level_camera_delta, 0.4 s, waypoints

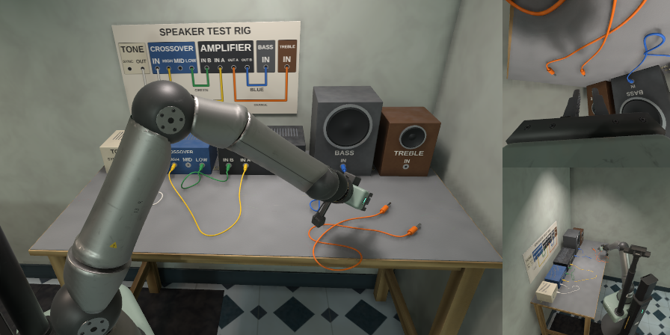R 272 524 746, 61 58 55, -67 0 74, 22. Base. Camera 1431, -1 49 87, 100 3 0

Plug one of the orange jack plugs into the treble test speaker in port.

R553569532496505504500 B500500500
